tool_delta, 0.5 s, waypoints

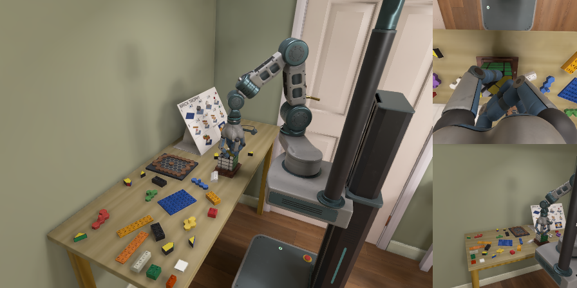R 92 594 1026, 0 100 0, -93 0 -36, 21, tips 0 -20 157, -23 0 97, 0 20 157, 14 0 131. Base. Camera 701, 2 47 88, 100 -4 0

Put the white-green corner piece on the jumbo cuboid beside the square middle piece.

R500500500500500501517t500492500i499500501m500508500r503500497 B500500500
